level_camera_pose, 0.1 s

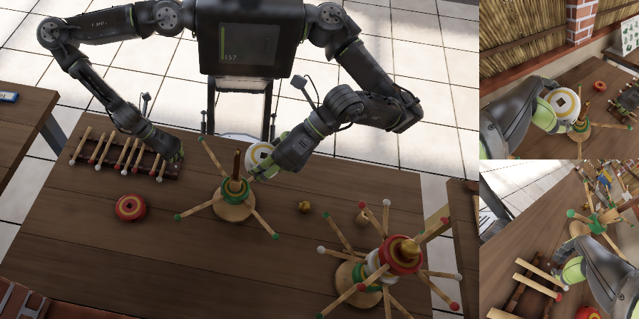R -178 1003 623, -5 100 0, 98 5 -18, 14, tips 15 32 124, 24 61 125, 6 61 125, -10 40 66, -21 39 60. L 97 724 451, -43 86 25, 49 -1 87, 80, tips 15 -2 125, 24 -97 125, 6 -97 125, -10 -42 56, -22 -41 51. Base. Camera 1073, 4 85 52, 100 -5 0
R456751406495600500598505482014t500500500i500500500m500500500r500500500l500500500 L524681363457586525549499587080t500500500i500500500m500500500r500500500l500500500 B500500500

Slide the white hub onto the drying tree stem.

L520680366458587526549498587066t503450491i498526500m499526497
